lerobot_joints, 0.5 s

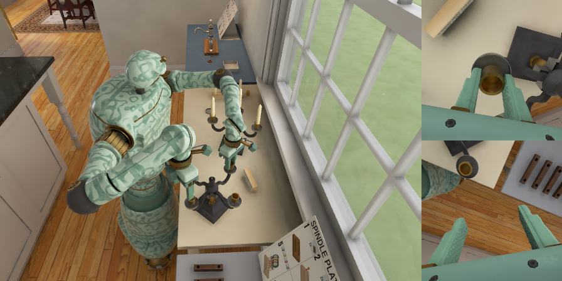R joints 141 64 -99 106 -123 146 -70, 415 -342 338, 0 0 -100, 83 -56 0, 69. L joints 118 1 -104 75 -97 97 -160, 502 -53 175, -1 -3 -100, -37 -93 3, 29. Torso joints 268. Base. Camera 655 -817 1023, -22 70 -68, 95 30 0
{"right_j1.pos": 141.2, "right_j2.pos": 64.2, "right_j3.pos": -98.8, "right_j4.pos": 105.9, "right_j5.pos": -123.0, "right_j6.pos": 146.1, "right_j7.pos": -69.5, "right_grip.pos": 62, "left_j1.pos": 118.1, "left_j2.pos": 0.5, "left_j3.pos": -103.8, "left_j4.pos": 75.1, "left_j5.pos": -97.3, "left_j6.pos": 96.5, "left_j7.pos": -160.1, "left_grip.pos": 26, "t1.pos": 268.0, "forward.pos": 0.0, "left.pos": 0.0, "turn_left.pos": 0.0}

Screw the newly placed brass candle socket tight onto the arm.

{"right_j1.pos": 141.2, "right_j2.pos": 64.1, "right_j3.pos": -98.7, "right_j4.pos": 105.9, "right_j5.pos": -123.0, "right_j6.pos": 146.1, "right_j7.pos": -69.5, "right_grip.pos": 62, "left_j1.pos": 118.1, "left_j2.pos": 0.5, "left_j3.pos": -103.7, "left_j4.pos": 74.9, "left_j5.pos": -97.4, "left_j6.pos": 96.7, "left_j7.pos": -157.4, "left_grip.pos": 35, "t1.pos": 268.0, "forward.pos": 0.0, "left.pos": 0.0, "turn_left.pos": 0.0}
